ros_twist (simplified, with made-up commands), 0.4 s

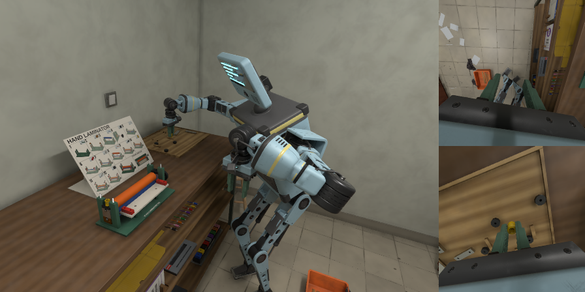R 425 -553 97, 1 -1 -100, 78 63 0, 16. L 380 338 221, 0 0 -100, 51 -86 0, 48. Base. Camera 742 987 719, -37 -84 -41, -92 38 5

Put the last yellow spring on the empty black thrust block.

right_twist: {linear: {x: 0.084, y: 0.221, z: 0.059}, angular: {x: 0.00, y: 0.00, z: 0.05}}
right_gripper: {position: 0.000}
left_twist: {linear: {x: 0.000, y: 0.000, z: 0.000}, angular: {x: 0.00, y: 0.00, z: 0.00}}
left_gripper: {position: 0.048}
cmd_vel: {linear: {x: 0.000, y: 0.000}, angular: {z: 0.000}}
